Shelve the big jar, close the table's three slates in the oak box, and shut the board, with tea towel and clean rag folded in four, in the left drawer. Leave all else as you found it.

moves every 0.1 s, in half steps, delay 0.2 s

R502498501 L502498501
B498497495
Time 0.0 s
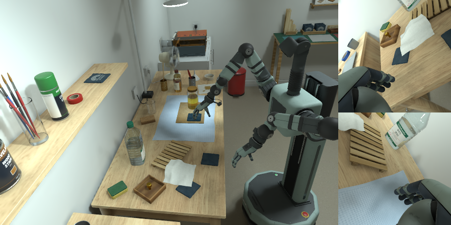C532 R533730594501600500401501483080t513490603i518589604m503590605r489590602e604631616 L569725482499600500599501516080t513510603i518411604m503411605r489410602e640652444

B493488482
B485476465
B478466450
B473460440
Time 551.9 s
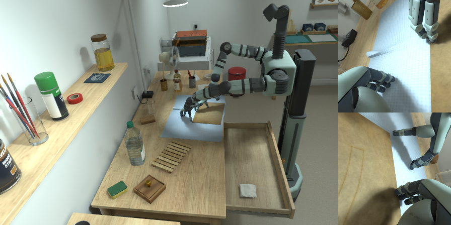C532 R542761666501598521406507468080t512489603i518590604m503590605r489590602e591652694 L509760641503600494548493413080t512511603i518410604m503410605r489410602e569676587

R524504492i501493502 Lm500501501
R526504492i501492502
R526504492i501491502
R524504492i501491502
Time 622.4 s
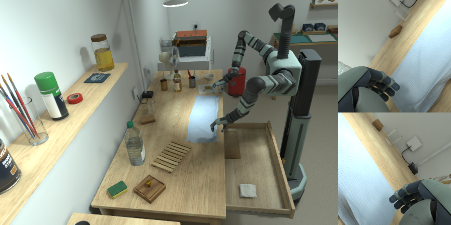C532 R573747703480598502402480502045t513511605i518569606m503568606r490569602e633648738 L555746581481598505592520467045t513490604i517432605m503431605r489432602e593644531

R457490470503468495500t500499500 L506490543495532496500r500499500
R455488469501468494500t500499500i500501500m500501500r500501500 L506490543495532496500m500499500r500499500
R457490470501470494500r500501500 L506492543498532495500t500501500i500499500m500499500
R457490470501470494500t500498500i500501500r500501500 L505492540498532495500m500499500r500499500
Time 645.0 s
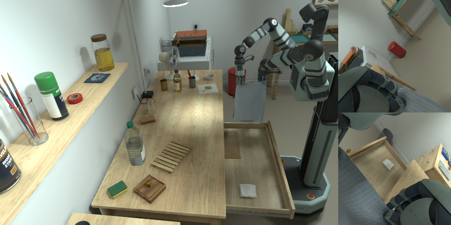C532 R600685617503599512482512402000t514538602i517550605m502547605r490543602e658614675 L632684611502600508482508402000t514462601i517449605m502452604r489455603e654605527

R500522500 L502520501503500499500e474514494
R500540500503502499500 L500540500504502500500e456526490
R500558500504504500500 L498558499506504501500
R500572500504504500500 L498572499507504499500
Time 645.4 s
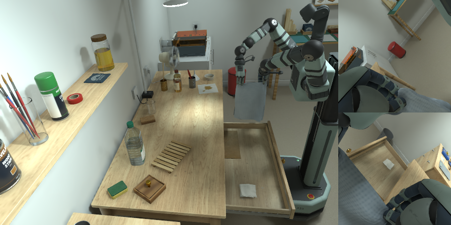C532 R600689617503599512482513403000t514538602i517550605m502547605r490543602e656615675 L633687611503600509482509402000t514462601i517449605m502452604r489455603e649608526

R502576501504502500500 L500576500509502500500
R501570503504502500500 L502570501509502500500
R502554501 L502554501507502499500
R503534499502502501500 L502536501
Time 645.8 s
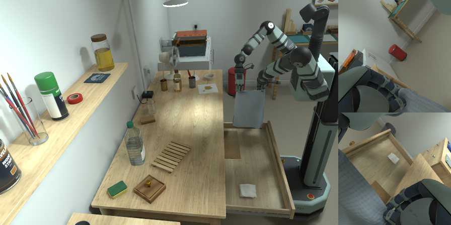C532 R599704617504599516479516404000t514538602i517550605m502547605r490543602e651619672 L632703611503599514480515403000t514462601i517449605m502452604r489455603e637615529

R502516501 L503516499
hold
hold
hold
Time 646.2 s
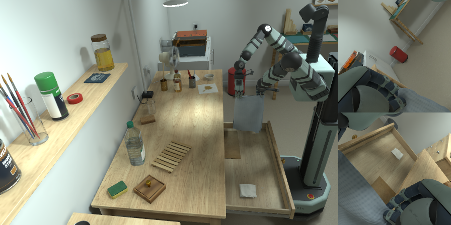C532 R599711617504598517478517404000t514538602i517550605m502547604r490543602e649621672 L631710611504599517479517404000t514462601i517449605m502452604r489455603e633618530

hold
hold
R500498500 L499500502
L499500502
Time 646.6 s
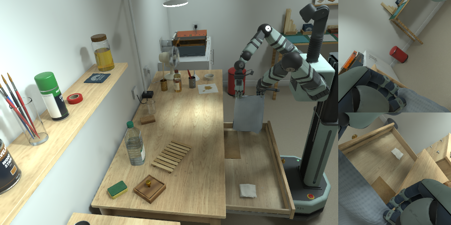C532 R599711617504598517478517404000t514538602i517550605m502547604r490543602e649621672 L631710611504599517479517404000t514462601i517449605m502452604r489455603e633618530

hold
hold
L502498501
hold
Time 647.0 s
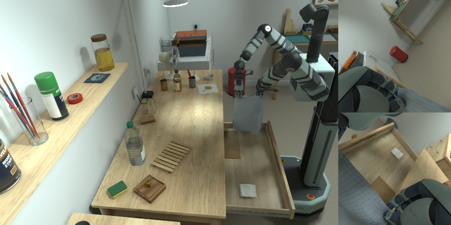C532 R599711617504598517478517404000t514538602i517550605m502547604r490543602e649621671 L631710611504599517479517404000t514462601i517449605m502452604r489455603e633618530

hold
hold
hold
hold
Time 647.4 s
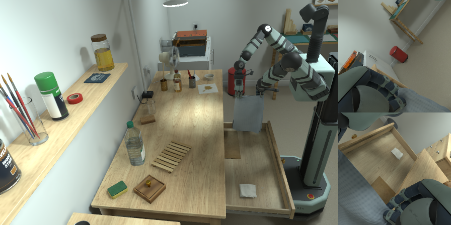C532 R599711617504598517478517404000t514538602i517550605m502547604r490543602e649621671 L631710611504599517479517404000t514462601i517449605m502452604r489455603e633618530

hold
hold
hold
hold
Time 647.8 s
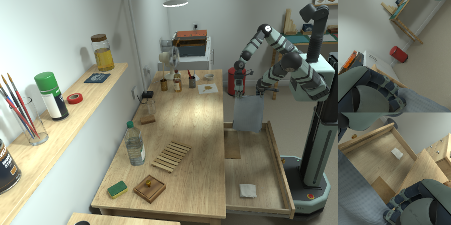C532 R599711617504598517478517404000t514538602i517550605m502547604r490543602e649621671 L631710611504599517479517404000t514462601i517449605m502452604r489455603e633618530

hold
hold
hold
hold
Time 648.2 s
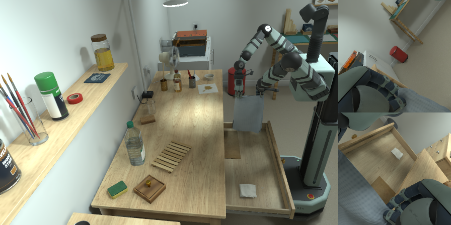C532 R599711617504598517478517404000t514538602i517550605m502547604r490543602e649621671 L631710611504599517479517404000t514462601i517449605m502452604r489455603e633618530

hold
R503500504
L503500504 B500501500
R502498505 L504500506 B500502500
R504498506 L504498506 B500504500
R505498509 L503498508 B500505500
R504498511 L505498509 B500506500
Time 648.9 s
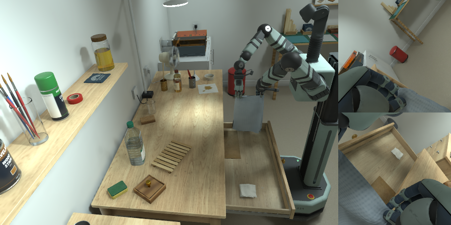C532 R599711618504599517478517404000t514538602i517550605m502547604r490543602e649621671 L631710611504599516479517404000t514462601i517449605m502452604r489455603e633618530

R505498513 L506500512 B500506500
R506498514 L506500516 B500507500
R506498516 L505498518 B500508500
R504498520 L505498518 B500510500
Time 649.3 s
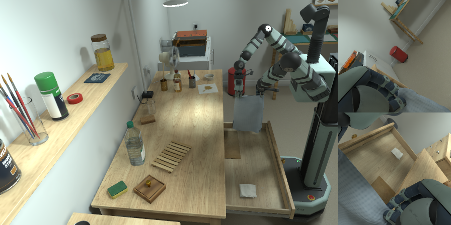C532 R599711618504598517478517404000t514538602i517550605m502547604r490543602e649621671 L631710611504599517479517404000t514462601i517449605m502452604r489455603e631618531

R506498520 L505500518 B500511500
R506500520 L506500520 B500511500
R508500521 L507498523 B500512500
R508498526 L508498526 B500513500
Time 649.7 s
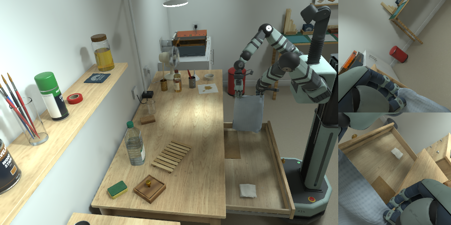C532 R599711618504599517478517404000t514538602i517550605m502547604r490543602e650620669 L631710611504599516479517404000t514462601i517449605m502452604r489455603e630618530

R508498526 L508498526 B500513500
R508498526 L506500525 B500513500
R507498528 L507500528 B500514500
R506498529 L508498530 B500515500
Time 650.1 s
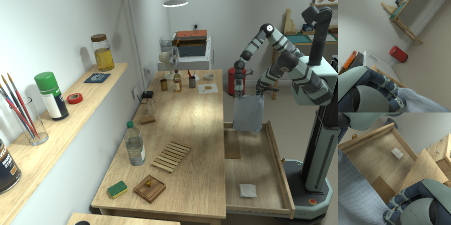C532 R599711618504599517478517404000t514538602i517550605m502547604r490543602e651620667 L631710611504599517479517404000t514462601i517449605m502452604r489455603e628618530

R508500530 L508498530 B500516500
R508500530e508506524 L508500530 B500517500
R508498530 L508498530 B500517500
R508498530 L508498530 B500516500
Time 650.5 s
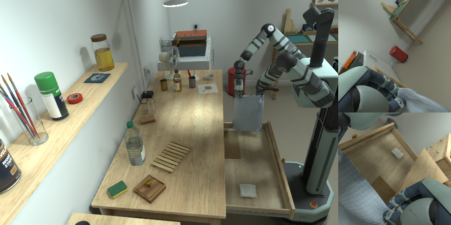C532 R599711618504599517478517404000t514538602i517550605m502547604r490543602e653620664 L631710612504599516479517404000t514462601i517449605m502452604r489455603e626618530

R509498533 L507498532 B500516500
R509498533 L509500533 B500517500
R509498533 L509500533 B500517500
R508498530 L508498530 B500517500
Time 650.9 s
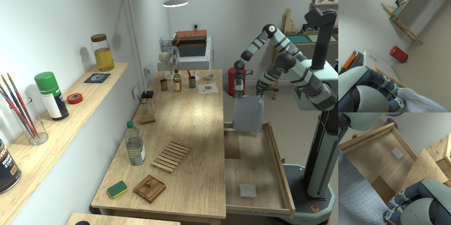C532 R599711618504599517478517404000t514538602i517550605m502547604r490543602e654620661 L631710612504599516479517404000t514462601i517449605m502452604r489455603e625618529

R508498530 L508498530 B500517500
R508498530 L508498530 B500517500
R507498532 L508500530 B500517500
R508498530 L508500530 B500517500
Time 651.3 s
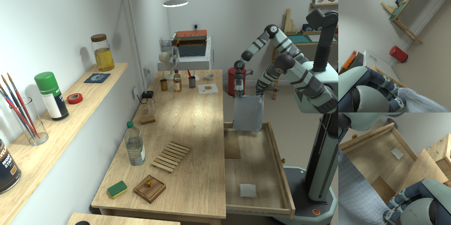C532 R599711618504599517478517404000t514538602i517550605m502547604r490543602e656620657 L631710612504599517479517404000t514462601i517449605m502452604r489455603e624619528

R508498530 L508498530 B500516500
R509498528 L506498529 B500516500
R507498528 L507498528 B500515500
R508498526 L508498526 B500515500
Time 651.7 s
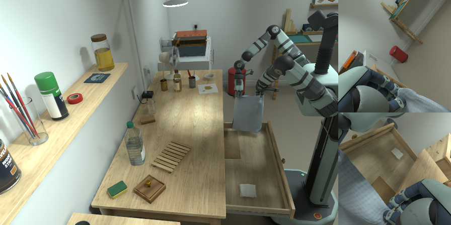C532 R599711618504599517478517404000t514538602i517550605m502547604r490543602e658620653 L631710612504599517479517404000t514462601i517449605m502452604r489455603e623621527

R508498526 L506498525 B500514501
R506498525 L507500523 B500514500
R505498522 L507498523 B500513500
R506498520 L505498522 B500512500
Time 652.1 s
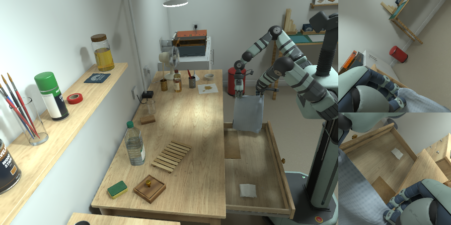C532 R599711618504599517478517404000t514538602i517550605m502547604r490543602e659620649 L631710611504599517479517404000t514462601i517449605m502452604r489455603e623622526

R507498519 L507498519 B500511500
R507498519 L507498519 B500510500
R506498516 L506498516 B500509500
R504498515 L504498515 B500509500
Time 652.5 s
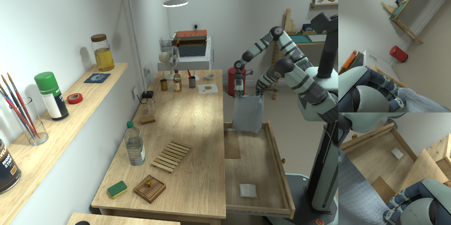C532 R599711618504599517478517404000t514538602i517550605m502547604r490543602e660620646 L631710611504599516479517404000t514462601i517449605m502452604r489455603e623623525

R505498513 L505500513 B500508500
R505498509 L505498509 B500507500
R505500509 L504498506 B500506500
R503500508 L504500506 B500505500
